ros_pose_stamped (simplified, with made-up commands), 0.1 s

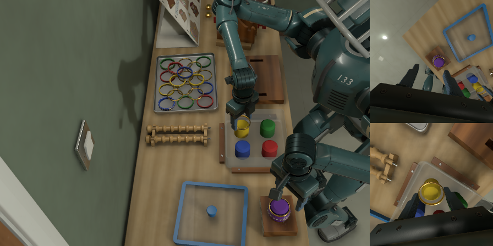R 379 -92 70, 0 0 -100, -94 -33 0, 62. L 450 309 247, -1 0 -100, 25 -97 0, 60. Base. Camera 816 716 1209, -17 -60 -78, -92 37 -8
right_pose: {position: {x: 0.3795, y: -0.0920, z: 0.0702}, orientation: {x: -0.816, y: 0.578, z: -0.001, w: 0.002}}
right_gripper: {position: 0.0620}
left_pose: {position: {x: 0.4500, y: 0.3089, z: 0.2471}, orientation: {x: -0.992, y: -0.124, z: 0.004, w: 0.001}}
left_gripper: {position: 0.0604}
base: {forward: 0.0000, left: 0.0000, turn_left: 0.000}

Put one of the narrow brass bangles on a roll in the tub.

right_pose: {position: {x: 0.3797, y: -0.0916, z: 0.0452}, orientation: {x: -0.816, y: 0.578, z: -0.001, w: 0.003}}
right_gripper: {position: 0.0572}
left_pose: {position: {x: 0.4502, y: 0.3089, z: 0.2470}, orientation: {x: -0.992, y: -0.124, z: 0.004, w: 0.001}}
base: {forward: -0.0003, left: 0.0000, turn_left: 0.000}
